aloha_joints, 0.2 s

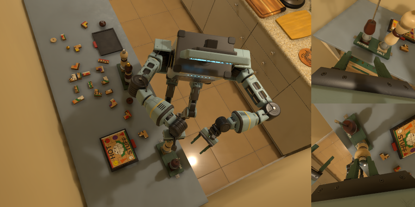R joints 138 24 -100 76 -71 95 39, 573 -144 226, 0 -1 -100, 20 -98 1, 24. L joints 113 38 -91 112 -123 46 41, 567 32 129, 53 -55 -64, -71 -70 0, 68. Torso joints 413. Base. Camera 994 -328 1514, -44 6 -90, -8 99 10
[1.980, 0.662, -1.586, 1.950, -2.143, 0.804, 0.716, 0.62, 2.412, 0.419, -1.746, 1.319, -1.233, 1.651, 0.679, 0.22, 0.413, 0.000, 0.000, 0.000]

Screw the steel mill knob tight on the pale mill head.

[1.980, 0.661, -1.586, 1.950, -2.143, 0.804, 0.716, 0.62, 2.435, 0.417, -1.786, 1.323, -1.212, 1.627, 1.178, 0.11, 0.413, 0.000, 0.000, 0.000]
